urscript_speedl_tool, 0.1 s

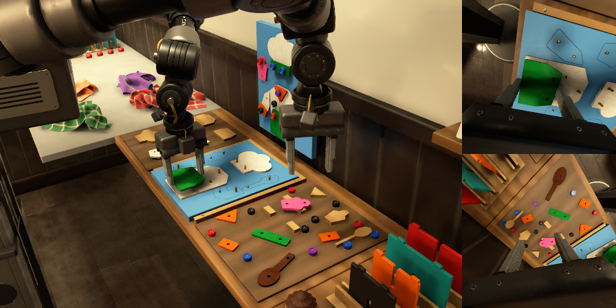R 124 439 740, 0 100 0, -100 0 -2, 60. L -145 558 932, 0 100 0, 87 0 49, 69. Base. Camera 607, -3 48 88, 100 6 0

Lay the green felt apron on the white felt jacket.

speedl(in_tool([0.000, 0.000, 0.000, 0.00, 0.00, 0.00]), a=5) # right
rq_move(115) # right
speedl(in_tool([0.001, 0.000, 0.040, 0.00, 0.00, 0.00]), a=5) # left
rq_move(117) # left
set_base([0.000, 0.000, 0.00])
